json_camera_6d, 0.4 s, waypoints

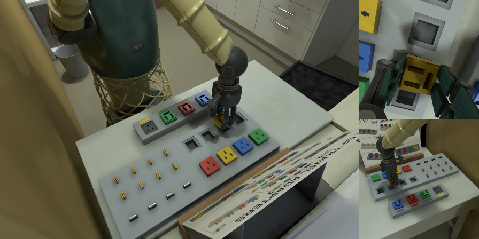R 149 -8 798, 3 63 77, -52 -65 56, 50. Camera 705, -4 -63 -77
{"arm": {"position": [0.149, -0.008, 0.798], "rotation": [-0.855, 0.418, -0.307, -0.517, -0.650, 0.556], "gripper": 0.050}}

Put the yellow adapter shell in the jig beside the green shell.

{"arm": {"position": [-0.006, -0.017, 0.787], "rotation": [-0.855, 0.418, -0.307, -0.517, -0.654, 0.553], "gripper": 0.040}}
